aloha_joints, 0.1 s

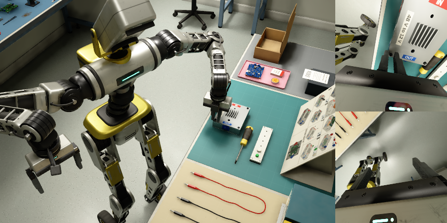R joints 10 111 13 112 119 -103 25, 310 -394 1199, 0 0 -100, 0 -100 0, 110. L joints -13 67 -4 136 62 -94 160, 265 311 907, 0 0 -100, 90 44 0, 15. Torso joints 468. Base. Camera 936 -515 2005, -54 45 -71, 65 76 -2
[-0.227, 1.172, -0.070, 2.380, 1.078, -1.646, 2.789, 0.13, 0.167, 1.937, 0.235, 1.947, 2.070, -1.793, 0.445, 1.00, 0.468, 0.000, 0.000, 0.000]

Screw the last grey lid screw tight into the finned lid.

[-0.226, 1.173, -0.071, 2.379, 1.078, -1.645, 2.786, 0.00, 0.167, 1.937, 0.236, 1.946, 2.070, -1.793, 0.444, 1.00, 0.468, 0.000, 0.000, 0.000]
